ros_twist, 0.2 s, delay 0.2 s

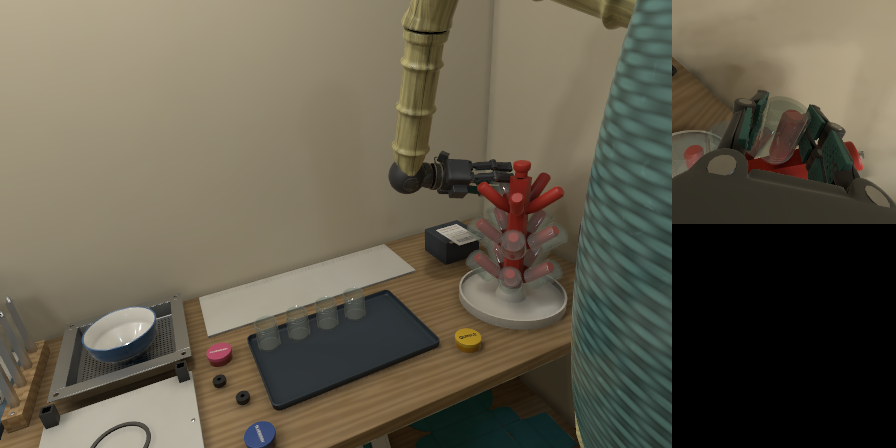R 570 -511 292, -56 -81 -17, -63 28 72, 50. Camera 72 430 673, 70 -58 -42, -67 -74 -9

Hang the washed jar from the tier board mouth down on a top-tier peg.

twist: {linear: {x: 0.001, y: -0.002, z: -0.002}, angular: {x: 0.00, y: 0.00, z: 0.00}}
gripper: {position: 0.062}
